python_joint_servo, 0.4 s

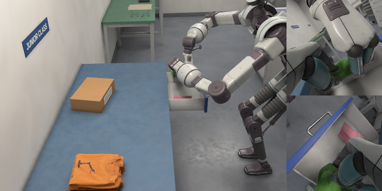R joints 92 59 -80 121 72 -64 -34, 584 -199 765, 18 -32 -93, 0 95 -33, 0, tips 20 45 154, 29 65 155, 5 63 155. L joints 81 22 -67 91 88 -47 -42, 664 -197 766, 0 -35 -94, -1 94 -35, 0, tips 22 -46 153, 34 -64 155, 6 -64 154. Torso joints 393. Base. Camera 835 2038 1892, 4 -86 -51, -100 -2 -4
right.servo_j([1.602, 1.032, -1.401, 2.105, 1.251, -1.125, -0.601])
right.gripper.move(0.000)
right.move_thumb(0.020, 0.045, 0.154)
right.move_index(0.029, 0.065, 0.155)
right.move_middle(0.005, 0.063, 0.155)
left.servo_j([1.410, 0.379, -1.172, 1.594, 1.535, -0.827, -0.728])
left.gripper.move(0.000)
left.move_thumb(0.022, -0.046, 0.153)
left.move_index(0.034, -0.064, 0.155)
left.move_middle(0.006, -0.064, 0.154)
torso.move(0.393)
base.move(0.000, 0.000, 0.000)

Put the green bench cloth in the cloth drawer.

right.servo_j([1.563, 0.990, -1.417, 2.077, 1.193, -1.101, -0.578])
right.move_thumb(0.025, 0.074, 0.143)
right.move_index(0.029, 0.048, 0.147)
right.move_middle(0.007, 0.051, 0.149)
left.servo_j([1.372, 0.393, -1.163, 1.568, 1.554, -0.820, -0.798])
left.move_thumb(0.024, -0.073, 0.143)
left.move_index(0.028, -0.044, 0.146)
left.move_middle(0.007, -0.055, 0.150)
